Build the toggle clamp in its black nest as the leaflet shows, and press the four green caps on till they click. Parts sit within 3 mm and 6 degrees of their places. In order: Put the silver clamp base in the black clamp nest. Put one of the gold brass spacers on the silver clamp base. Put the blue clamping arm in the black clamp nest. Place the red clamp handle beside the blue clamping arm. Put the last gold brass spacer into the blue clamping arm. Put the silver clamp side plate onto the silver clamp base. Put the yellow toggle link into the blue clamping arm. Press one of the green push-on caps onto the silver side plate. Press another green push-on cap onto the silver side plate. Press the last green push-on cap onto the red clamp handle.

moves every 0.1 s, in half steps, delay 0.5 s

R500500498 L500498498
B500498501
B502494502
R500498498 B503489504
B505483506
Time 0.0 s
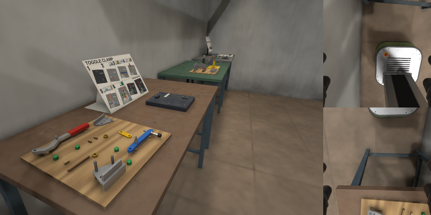C523 R430543279501600500407501536126t518426647i518574647m482574647r482426647e416508209 L348556322499600500593501464126t518574647i518426647m482426647r482574647e326513252

B506477508
B508471509
B510466511
B512461513
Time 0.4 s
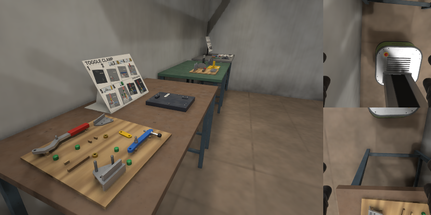C523 R430543279501600500406501535126t518426647i518574647m482574647r482426647e417508209 L348556322500600500593500464126t518574647i518426647m482426647r482574647e327513251

B513456516
B514452517
L502500498 B515448518
B516444519
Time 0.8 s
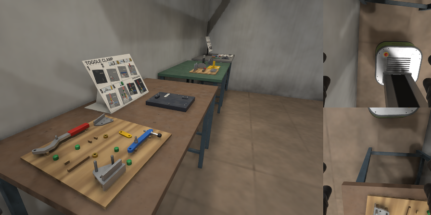C523 R440543280501600500406501533126t518426647i518574647m482574647r482426647e426508209 L357556321500600500594501466126t518574647i518426647m482426647r482574647e335513250

B517441520
B518438522
R502500498 B519435523
B520434523
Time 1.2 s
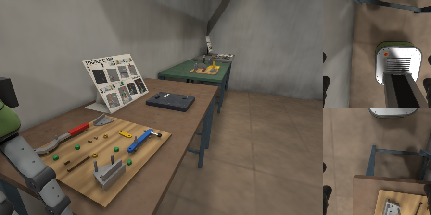C523 R456543282501600500404501529126t518426647i518574647m482574647r482426647e444508210 L371556319500600500596500471126t518574647i518426647m482426647r482574647e352513247

B521432523
B520431523
B520430524
B521431524
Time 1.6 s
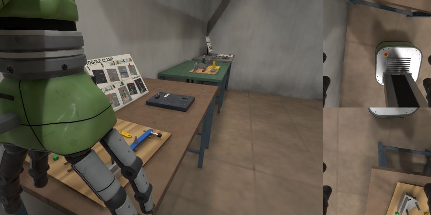C523 R477543285501600500403501523126t518426647i518574647m482574647r482426647e470508213 L390556317499600500597501477126t518574647i518426647m482426647r482574647e375513244

B521432524
B520432524
B520433523
B519435522
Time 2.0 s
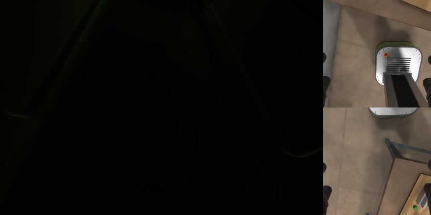C523 R502543291501600500401501516126t518426647i518574647m482574647r482426647e499508218 L413556317499600500599501483126t518574647i518426647m482426647r482574647e402513243

B518438521
B517441521
B517444520
B516448518
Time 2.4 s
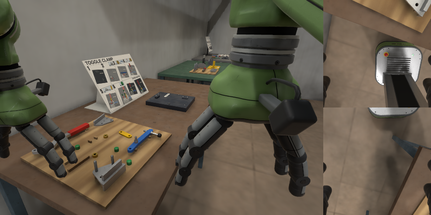C523 R526543298501600500400501509126t518426647i518574647m482574647r482426647e528508226 L435556318499600500600501491126t518574647i518426647m482426647r482574647e430513243

B514452516
B512456515
B511460514
B510465512
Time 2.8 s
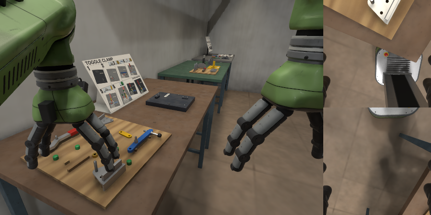C523 R547543306500600500400500503126t518426647i518574647m482574647r482426647e554508234 L456556320499600500600501497126t518574647i518426647m482426647r482574647e455513246

B508471510
B507477508
B505482506
B503488504
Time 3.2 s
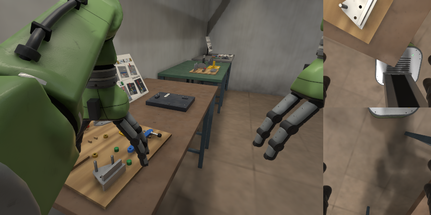C523 R563543314500600500400500498126t518426647i518574647m482574647r482426647e574508242 L471556323499600500600501501126t518574647i518426647m482426647r482574647e474513248

B502494502
B502497501
B505496502
B511493504
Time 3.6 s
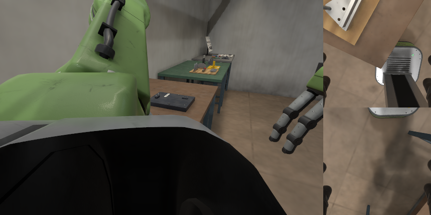C523 R572543318500600500400500495126t518426647i518574647m482574647r482426647e586508247 L480556325499600500600501504126t518574647i518426647m482426647r482574647e486513251

B517489506
B523485508
B528481510
B533477512
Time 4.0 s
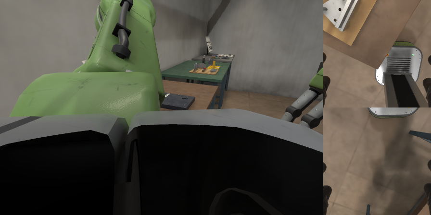C523 R574543319500600500400500495126t518426647i518574647m482574647r482426647e589508249 L481556325499600500600501505126t518574647i518426647m482426647r482574647e490513251

B537474514
B542472515
B546470517
B550467518
